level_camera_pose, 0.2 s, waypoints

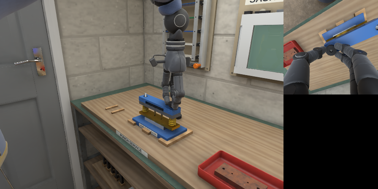R 106 247 619, 0 100 -1, -14 1 99, 24, tips 0 -24 177, 15 20 178, -15 24 178. Camera 1170, -1 34 94, 100 2 0
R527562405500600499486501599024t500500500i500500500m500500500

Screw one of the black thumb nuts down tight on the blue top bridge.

R526562405499600500527501596009t500511497i500496498m500494498
